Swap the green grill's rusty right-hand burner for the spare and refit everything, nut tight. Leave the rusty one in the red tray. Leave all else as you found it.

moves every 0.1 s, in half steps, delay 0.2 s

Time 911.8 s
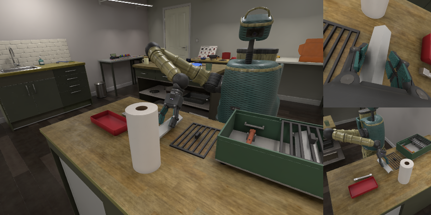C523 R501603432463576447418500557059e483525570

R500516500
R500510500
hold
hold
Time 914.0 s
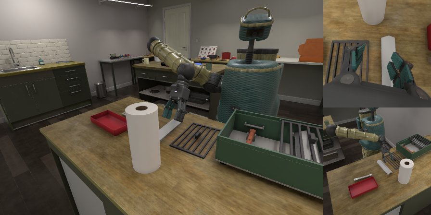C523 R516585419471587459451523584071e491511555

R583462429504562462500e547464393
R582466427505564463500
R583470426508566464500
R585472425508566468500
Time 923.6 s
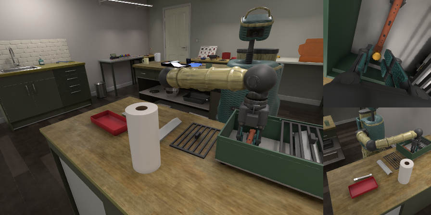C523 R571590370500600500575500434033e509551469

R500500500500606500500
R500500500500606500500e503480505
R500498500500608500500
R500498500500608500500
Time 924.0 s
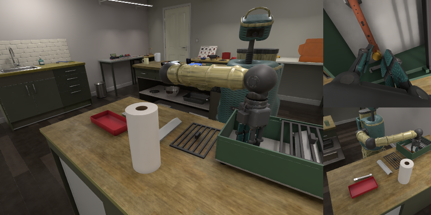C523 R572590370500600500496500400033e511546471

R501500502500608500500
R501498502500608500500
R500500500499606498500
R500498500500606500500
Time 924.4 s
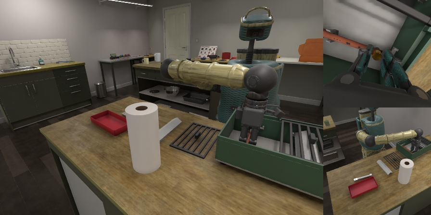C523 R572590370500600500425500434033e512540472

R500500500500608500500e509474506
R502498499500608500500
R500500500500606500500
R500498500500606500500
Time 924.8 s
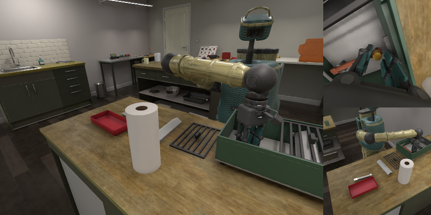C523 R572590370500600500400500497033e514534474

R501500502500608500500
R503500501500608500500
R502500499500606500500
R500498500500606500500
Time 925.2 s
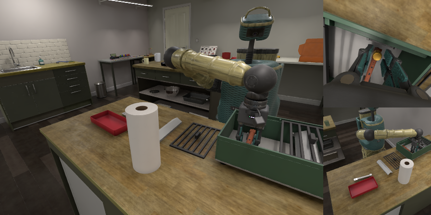C523 R572590370500600500428500570033e518525475

R500498500498608501500
R500498500498608501500
R500498500500606500500
R500498500500604500500
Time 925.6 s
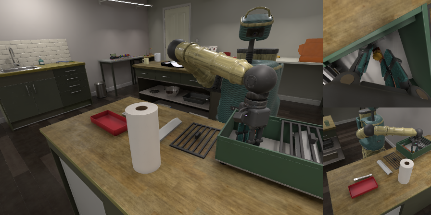C523 R572590370500600500509500600033e524516477

R500500500500590500500e526470507
R501498502500568500500
R500500500500538500500
R500500500500514500500
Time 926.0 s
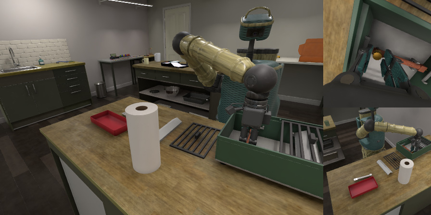C523 R572590370500600500561500579033e530509479

R500500500
hold
hold
R502500499500500500467
R500500500
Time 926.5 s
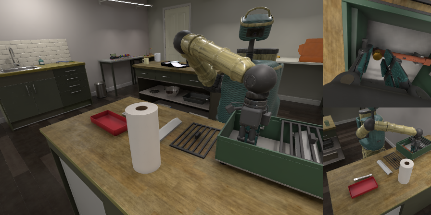C523 R572590370500600500566500575033e531509479

hold
hold
R500498500500498500500
R500498500500480500500
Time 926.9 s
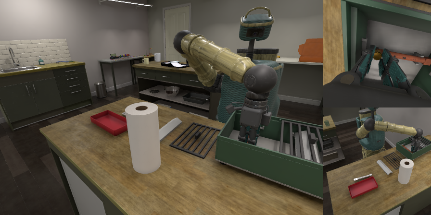C523 R572590370500600500566500576021e531509479

R500498500500454500500
R500498500500428500500
R500498500500406500500
R500498500500396500500
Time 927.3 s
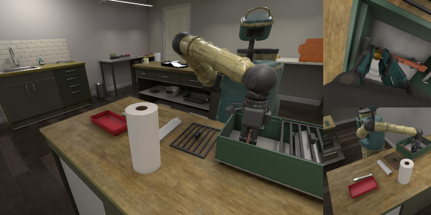C523 R572590370500600500531500595021e528512478

R500498500500392500500
R499498498499392498500
R499498498501392497500
R499498498500392500500
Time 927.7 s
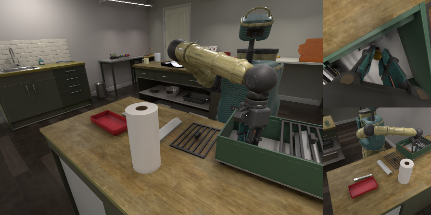C523 R572590370500600500453500588021e521521477

R499498498500392500500
R501498497499392498500
R501498497499392498500
R502498499497392499500
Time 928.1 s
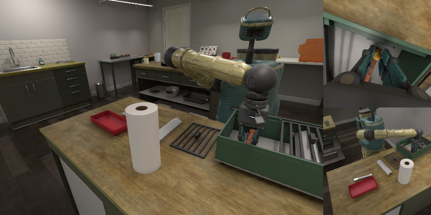C523 R572590370500600501407500537021e516529475

R502498499499392498500e483542492
R502498499499392498500
R502498499499392498500
R502498499499392498500
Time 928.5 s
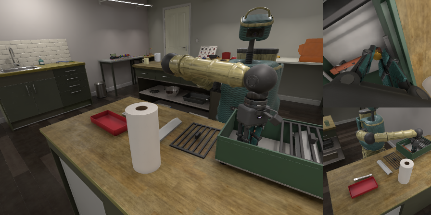C523 R572590370500600500409500459021e513537473

R502498499499392498500
R502498499500392500500
R502498499500392500500
R502498499500394500500
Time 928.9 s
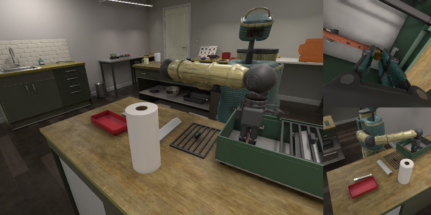C523 R571590370499600500476500403021e511543472

R502498499500396500500e493532490
R502498499500396500500
R502498499502396499500
R502498499502398499500
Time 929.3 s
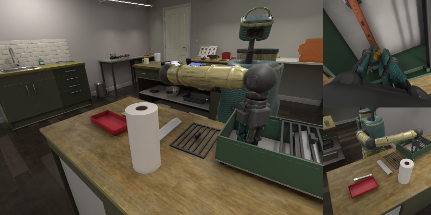C523 R571590370499600500551500414021e510549470

R502498499500398500500
R502498499500398500500
R502498499500396500500
R500498500500406500500e498524494
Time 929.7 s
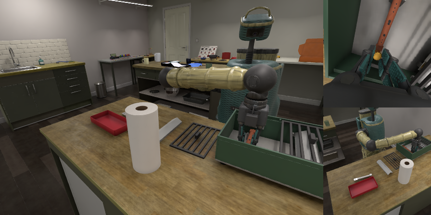C523 R571590370500600500593500464021e509553469

R500498500500426500500
R500498500500450500500
R500498500500476500500
hold
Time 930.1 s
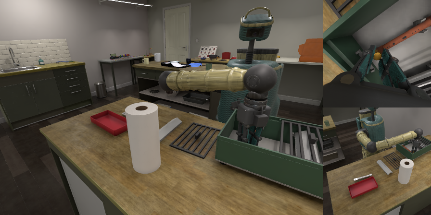C523 R571590370500600500598500521021e509557468

hold
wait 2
R500498500500500500513
R500500500
hold
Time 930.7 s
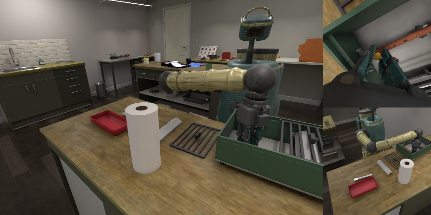C523 R571590370500600500598500522027e509557468

hold
R503500501500512500500
R503500501500534500500
R502500499500560500500
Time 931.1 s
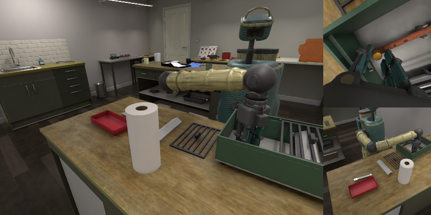C523 R572590370500600500599500515034e509557468

R500500500500584500500
R500500500500598500500
R501498502500602500500
R500498500500602500500e501486504
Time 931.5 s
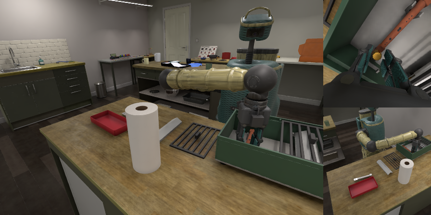C523 R572590369500600500593500462034e509553469

R500498500499602498500
R500500500499604498500
R501500502500604500500
R502500499500602500500
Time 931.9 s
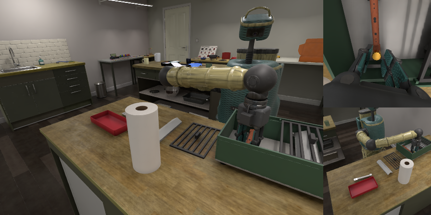C523 R572590370500600500541500409034e510549470

R502498499500604500500
R500498500500608500500
R501500502500608500500
R500500500500608500500e506478506
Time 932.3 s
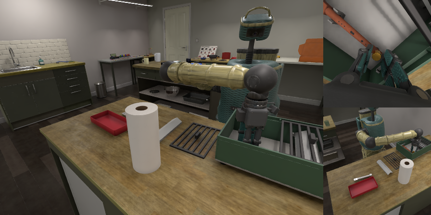C523 R572590369500600500455500411034e511543471

R500500500499608498500
R500498500499608498500
R501498502500608500500
R500498500500608500500
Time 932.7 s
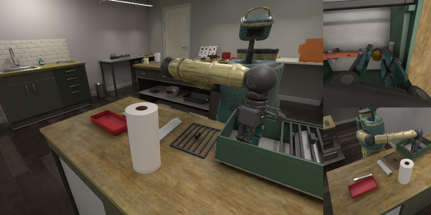C523 R572590370500600500408500461034e513537473

R500500500500608500500
R500498500500608500500
R502498499500608500500
R502498499500608500500
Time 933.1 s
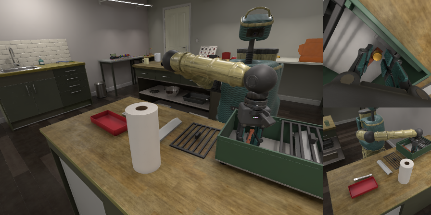C523 R572590370500600500408500539034e516529475

R501500502500608500500
R501500502500608500500e518468510
R500498500500608500500
R499500498500608500500
